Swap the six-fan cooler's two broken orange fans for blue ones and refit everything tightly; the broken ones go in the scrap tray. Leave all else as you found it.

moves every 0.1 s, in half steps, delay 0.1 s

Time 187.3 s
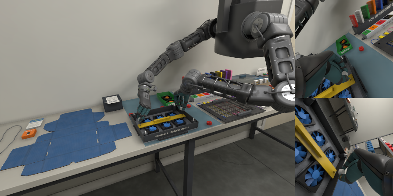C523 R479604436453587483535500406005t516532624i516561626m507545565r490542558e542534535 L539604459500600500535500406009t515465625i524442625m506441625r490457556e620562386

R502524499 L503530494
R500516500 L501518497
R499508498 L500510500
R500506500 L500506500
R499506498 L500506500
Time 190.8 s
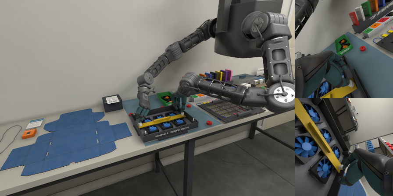C523 R478606442453586482534499406015t515525625i515567625m506543572r490540566e541536540 L537606464500600500534500406027t516474624i524432625m506431625r490460566e617564390

R512534509m500500502 L509530499500500500500t499501500
R514540513503498498500i501502500 L512532500
R515544514i501503501 L513536502t497502500
R516546516i500505501 L514538504t496503501
R517546518i500506502 L515538503t495503501
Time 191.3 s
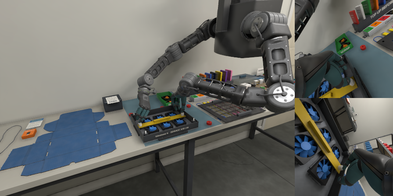C523 R478607441452585479535497406014t515525625i515564624m506543574r490540566e541537541 L536607464500600499534499406027t519474623i524431625m506431625r490460566e617564391

R517544518 L515536503t494503502
R513530515i500507503 L514524504t493503502
R509516511i500508503 L511512503t492503502
R504502507 L508500502t492503502
R502492496 L504490495
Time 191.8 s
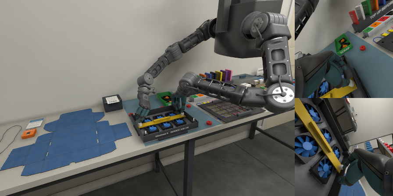C523 R478606443453586481535498406016t515525625i514570626m506543574r490540566e541537541 L537606464501600499534499406028t514475625i524431625m506431625r490460566e616565390

R507490473 L510488478
R511494455i501500500 L517492462t502499500e531482478
R510506466i500497499 L514508469t504498499
R506520490i500496499 L507520492t504498499
R499524505 L500524504t503499499
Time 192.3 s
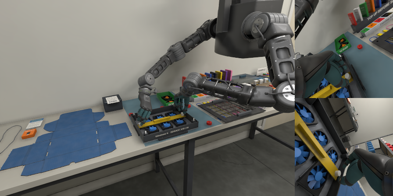C523 R480607436454587482535500406017t515525625i515570626m506543574r490540566e544536533 L540607459500600500534500406028t514475625i524431625m506431625r490460566e621562387

R501518502 L499518503
R502510496 L501510497
hold
R498502501 L498502501
hold
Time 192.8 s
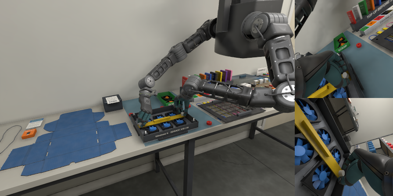C523 R480609436453587482535500406016t515525625i515569626m506543574r490540566e546537531 L540609459500600500534500406028t515474624i524431625m506431625r490460566e621563388

hold
Rt500505500i500495500 Lt500496500i500505500m500505500
hold
Rt500505500i500494500 Lt500496500i500505500m500505500
Rt500505500i500494500 Lt500496500i500505500m500505500
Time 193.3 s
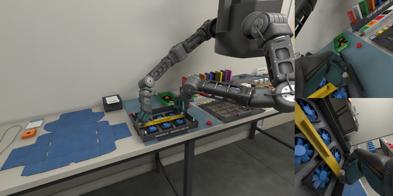C523 R480609436453587482535500406009t515530625i516564626m506543574r490540566e546537531 L540609459500600500534500406019t515471624i524436625m506436625r490460566e621563388

Rt499505500i500494500 Li500505500m500505500
Rt499500500i500494500 Lt500501500i500505500m500505500
Rt500504499i501496499 Li500506500m500505500
R498500501t501509497i501491497m500500498r500500498 Li500506500m500506500
Rt501515495i502488495m500500497r500500497 Li499506500m500500499
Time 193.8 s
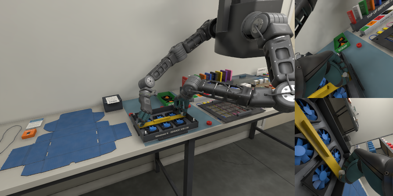C523 R480609436453587482535500406005t515532624i515560626m506544573r490540565e546537531 L540609459500600500534500406012t515471624i525444626m506443626r490460566e621563388

Ri502487495m500500497 Lt500495499i499502499m500502498r500500499
Rt501512496i502486495m500500497r500500497 Lt501490498i498503498m500504498r500500497
Rm500500497r500500497 Lt501488497i498504497m500506498
Rm500500497 Lt500492498m500505498r500500497
Rm500500497r500501497 Li499505498r500500497
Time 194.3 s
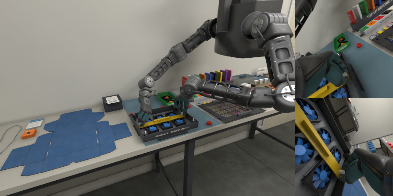C523 R480609436453587482535500406004t515533624i515560626m507544569r490540560e546537530 L540609459500600500534500406010t515469624i523444625m506443625r490460563e621563388

Lr500500497
R500498500m500500497r500501497 Lr500500497
L500498500
R500496500m500500497r500501498 L500496500r500499497
hold
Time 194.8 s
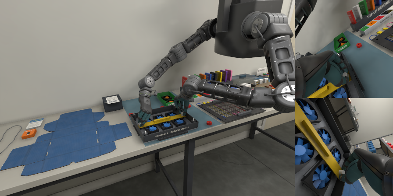C523 R480609436453587482535500406004t515533624i515560626m507544564r490542556e546537531 L540609459500600500534500406010t515469624i524444625m506443625r490459558e621563388

R500496500 L500496500t500491497m500506497r500499498
Rm500501498r500501499 Lt500490497i499505498r500499499
Lt501488497i499506498m499507497r500499499
Lr500499499
Lr500499499
hold
Rt501509498i502490497 Lt500491498i499504499m500505498
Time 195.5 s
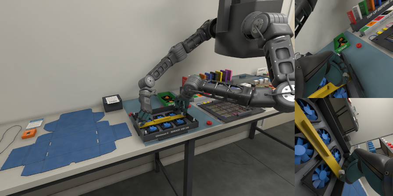C523 R480609436453587482535500406005t516532624i516561626m507545562r490543555e545537531 L540609459500600500534500406010t515469624i524444625m506443626r490457556e621563388

Rt500503499i500497499 Lt500497499i500501499m500502499
Rt500499500i500501500 Lt500501500i500499500m500499500
Rt500497500i500503500 Lt500503500i500497500m500497500
R497498499t500495500i500505500 Lt500505500i500495500m500495500
Rt499487500i499514500m500499505r500498505 Lt500515500i500482500m500483500r500502505
Rt499490500i499511500m500499504r500499505 Lt500511500i500484500r500501505
Rm500499509r500499505 Lt500505500r500500506
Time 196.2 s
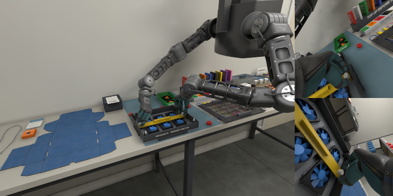C523 R480608436453587482535500406022t515521624i515573626m507544566r490541559e545537531 L540608459500600500534500406038t515482625i524429625m506429626r490459559e621562387

Rr500499506 Lr500501506
Rm499500506
Rr500499504 Lt500499500r500501503
Rm500500502
Rm500500501
hold
R500498500
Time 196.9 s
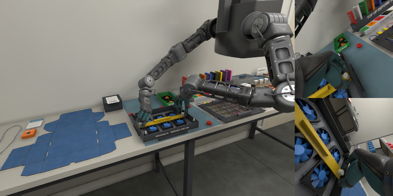C523 R480609436453587482535500406025t515519624i515575626m506543574r490540566e545537531 L540609459500600500534500406040t515481625i524426625m506425626r490460566e621563388

R500492500 L500492500
R500482500 L500480500
R498466501 L499466498
R498458501e476476526 L500460500
R500472500 L500472500
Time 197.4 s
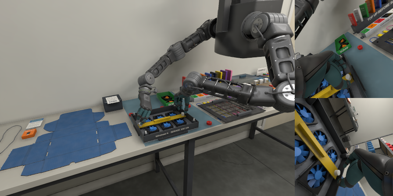C523 R480602436453587482535500406025t515519624i515575626m506543574r490540566e542534535 L540603459500600500534500406040t515481625i524426625m506425626r490460566e620561386

R500490500
hold
hold
hold
Lt500503500i500496501m501498500r500500501
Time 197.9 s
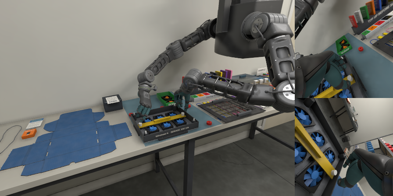C523 R480601436453587482535500406025t515519624i515575626m506543574r490540566e541533536 L540601459500600500534500406040t515481625i524426625m506425626r490460566e620561386

Lt499513501i499485502m500490501r500502514
Lt500523500i498475500m499479501r499493538
Lt500526498i497476498m498474500r497456553
Lt500519498i498484497m498479499r498439540
Lt500510498r499449516
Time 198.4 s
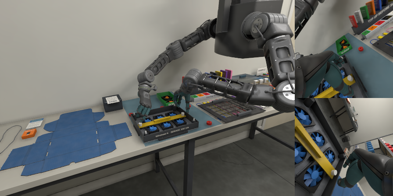C523 R480601436453587482535500406025t515519624i515575626m506543574r490540566e541533536 L540601459500600500534500406096t515508624i521396625m504398626r488423622e620561386

Lr500473500
Lr500487498
hold
hold
Rt500497501i501504501m500500505r500500501
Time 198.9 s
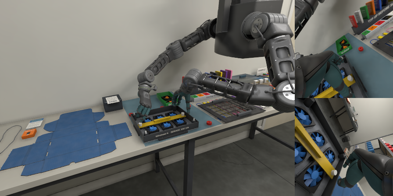C523 R480601436453587482535500406025t515519624i515575626m506543574r490540566e541533536 L540601459500600500534500406096t515512623i521394624m504394626r488393622e620561386

Rt500487502i501515502m499505523r500498514
Rt500477500i502521500m498528543r499507538
Rt500474498i502524497m497552543r497544553
Rt500481497i505517497m499551526r498562540
Rm500536508r499551516
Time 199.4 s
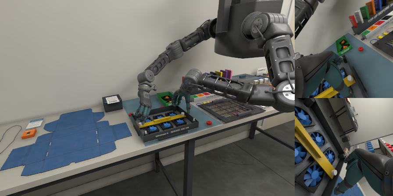C523 R480601436453587482535500406095t515489624i519605624m504595626r488588624e541533536 L540601459500600500534500406096t515512623i521394624m504394626r488393622e620561386

Rm501517500r500525500
Rr500513498
R501496502t500505502i500495501m500494500r500498499 L500494500t500490501i500505501m500506499r500506500
R502472508501500495500t500511502i500488501m500488500r500491499 L494472494t500483501i500512501m500512499r500512500
R505450520505500488500t500512501m500488500 L487450482t500484501i500514501m500511500r500511500
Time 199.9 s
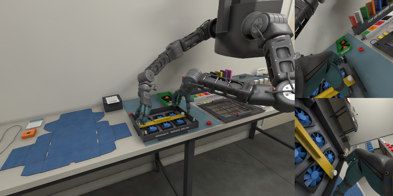C523 R481599437455587483535500406091t515492624i520598627m504598626r488598622e540532537 L540599458500600500534500406087t515503624i521401626m504400625r488400622e619561385

R514462548510500473500t500511500i501493499m500489500r500490500 L466460453t500487500i500511500m500513500r500511500
R527492575516500456500i500493499m500488500r500488500 L447484424t500486500i500511500m500513500r500511500
R534510587519502450500i500490500m500488500r500488500 L441504410t500487500i500511500m500512500r500511500
R534514582518502451500t500503499i500490500m500488500r500489500e493498527 L440508408t500494500i500511500m500512500r500511500
R526514566514500460500t500509500i500489500m500493500 L440510408t500497500i500510500m500510500r500512500
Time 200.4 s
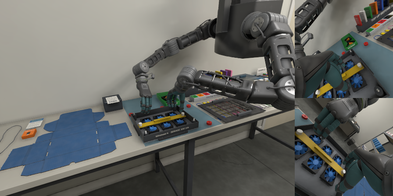C523 R489596455488599495534500406062t515504625i521582626m504580625r488581622e536529548 L527595440500600500534500406048t515483624i521420626m504420625r488417622e614556381

R517510546510500473500t500511500i500494500m500495500r500495500 L438510409t500498500i500505500m500505500r500505500
R510506522505500485500t500509500i500495500m500496500r500496500 L438510409i500504500m500503500r500505500
R504504507t500509500i500497500 L443510413t500501500i500501500m500499500
Rt500502499i500495499m500497499 L454508432t500497500i500504500m500502500
Rt500503500i500499500m499500500 L467506452t500498500i500501500m500501500
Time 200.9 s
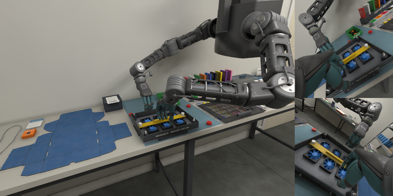C523 R491598461500600500534500406040t515518625i521573626m504573625r488574622e536529548 L511597417500600500534500406041t515482624i521427626m504425625r488426622e605553382

Rt500503500i500498500m500499500 L484504477t500495500i500503500
Rt501509499i500496500m500498500 L496502493t500499500i500499500
Rt500502500i500501500m500501500
Ri500502500m500501500
B499500500
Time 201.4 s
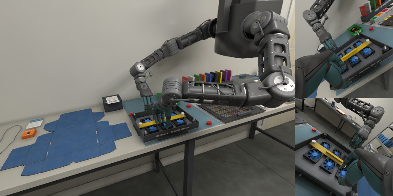C523 R492598461500600500535500406036t515522624i521572626m504573625r488574622e536529548 L509598414500600500534500406037t515479624i521427626m504426625r488426622e603553382

B495499500
L502500499 B488497500
B480496500
B472494500
B464491500
